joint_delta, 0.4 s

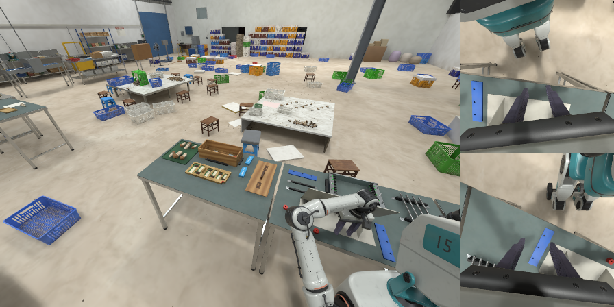R joints 18 131 9 121 -43 90 -144, 287 -344 195, 5 -1 -100, 14 99 -1, 66. L joints 127 13 -93 94 -53 93 -107, 355 -2 178, 0 0 -100, 14 99 0, 47. Torso joints 259. Base. Camera -85 558 1007, 80 -1 -59, -2 -100 -1

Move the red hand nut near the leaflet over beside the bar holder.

R364505483592381288676500 L401535440504389445348500 T501
